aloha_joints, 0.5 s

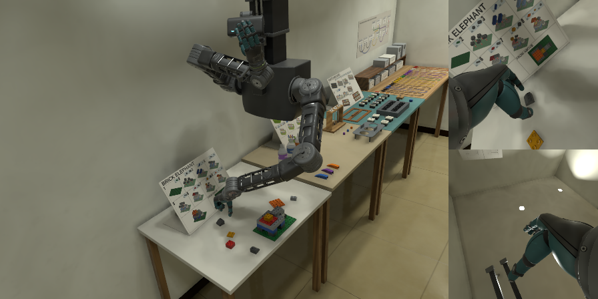R joints 127 -7 -97 93 -25 -96 -31, 396 159 1702, 11 -41 90, 63 73 25, 96, tips 15 -12 123, 21 106 124, 4 106 125, -13 107 122. L joints 53 27 -94 83 88 -39 -50, 418 -11 843, -1 0 -100, 8 100 0, 31, tips 15 -15 124, 15 -79 125, 6 -44 74, -10 -40 66. Torso joints 500. Base. Camera 1350 999 1862, -62 -64 -44, -68 73 -11
[0.927, 0.463, -1.640, 1.444, 1.538, -0.673, -0.868, 0.32, 0.015, -0.015, 0.124, 0.015, -0.079, 0.125, 0.006, -0.044, 0.074, -0.010, -0.040, 0.066, 2.208, -0.125, -1.695, 1.629, -0.436, -1.678, -0.547, 1.00, 0.015, -0.012, 0.123, 0.021, 0.106, 0.124, 0.004, 0.106, 0.125, -0.013, 0.107, 0.122, 0.500, 0.000, 0.000, 0.000]

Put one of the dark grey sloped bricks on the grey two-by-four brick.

[0.883, 0.327, -1.616, 1.250, 1.587, -0.689, -0.996, 0.35, 0.015, -0.013, 0.124, 0.015, -0.080, 0.125, 0.007, -0.044, 0.074, -0.010, -0.040, 0.066, 2.208, -0.125, -1.696, 1.631, -0.436, -1.678, -0.547, 1.00, 0.015, -0.012, 0.123, 0.021, 0.106, 0.124, 0.004, 0.106, 0.125, -0.013, 0.107, 0.122, 0.500, 0.000, 0.000, 0.000]
